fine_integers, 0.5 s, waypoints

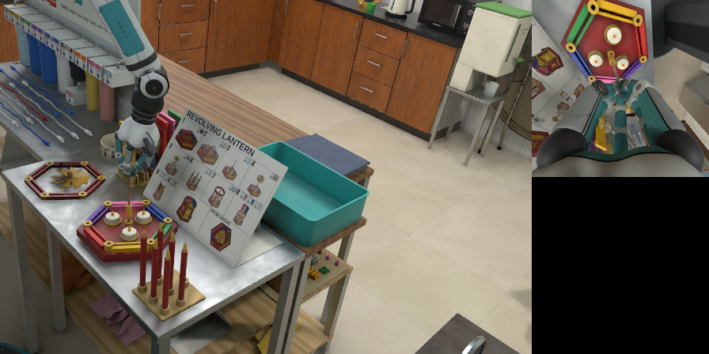R 457 -203 1007, -14 14 -98, -24 96 17, 1, tips 0 -7 147, 9 -3 147, 5 8 150, -4 7 147, -6 -2 145. Base. Camera -258 -1159 1715, 70 51 -50, 65 -75 14
45709,-20316,100660,3774,-29897,-2401,69,0,-729,14665,892,-327,14731,478,797,14983,-408,740,14657,-638,-164,14548,0,0,0

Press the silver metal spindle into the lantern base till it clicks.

45574,-20241,100051,3757,-29847,-2438,1909,0,1111,13437,-1673,578,12758,-1403,-1895,12686,1019,-1456,12746,1593,491,12810,1,5,1
